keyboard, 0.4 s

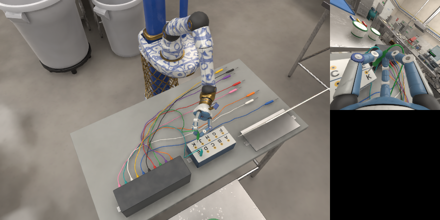R 113 943 512, -30 3 -95, -95 -10 30, 5, tips 0 -15 146, 7 6 144, -6 5 143. Base. Camera 2007, -3 83 56, 100 4 0

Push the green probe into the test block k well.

> a2 f9 s8 k1 j1 z3 index 1 0 1 middle -1 0 1
